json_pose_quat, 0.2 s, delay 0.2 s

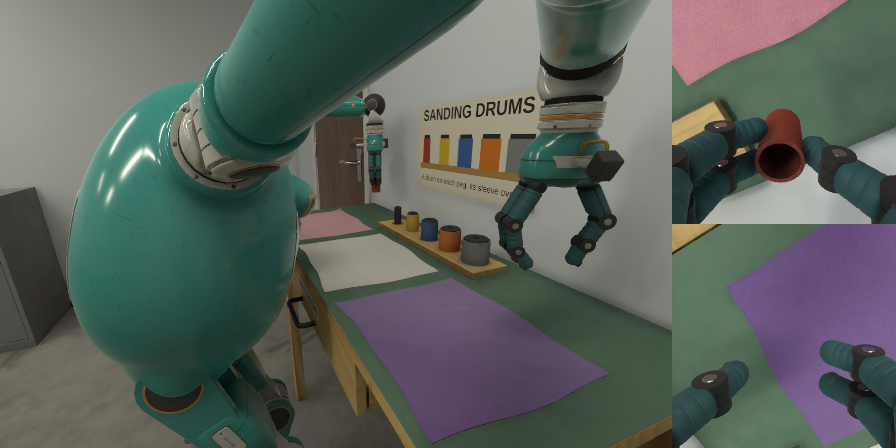R 394 -379 1001, -1 0 -100, -91 42 1, 44, tips 0 -31 145, 12 30 147, -12 30 147. L 501 316 999, 1 -1 -100, 50 87 -1, 20, tips 0 19 145, 12 -18 146, -12 -19 146. Base. Camera 28 -640 1160, 31 91 -28, 94 -33 -5
{"right": {"position": [0.394, -0.379, 1.001], "rotation": [0.003, 0.539, -0.842, -0.003], "gripper": 0.044, "thumb": [0.000, -0.031, 0.145], "index": [0.012, 0.030, 0.147], "middle": [-0.012, 0.030, 0.147]}, "left": {"position": [0.501, 0.316, 0.999], "rotation": [0.009, 0.257, 0.966, -0.005], "gripper": 0.020, "thumb": [0.000, 0.019, 0.145], "index": [0.012, -0.018, 0.146], "middle": [-0.012, -0.019, 0.146]}, "base": [0.000, 0.000, 0.000]}

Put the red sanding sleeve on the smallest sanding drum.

{"right": {"position": [0.394, -0.379, 1.000], "rotation": [0.004, 0.539, -0.842, -0.003], "index": [0.012, 0.030, 0.146]}, "left": {"position": [0.508, 0.237, 0.997], "rotation": [0.010, 0.256, 0.967, -0.014], "gripper": 0.005, "thumb": [0.000, 0.010, 0.142], "index": [0.012, -0.012, 0.144], "middle": [-0.012, -0.011, 0.144]}}
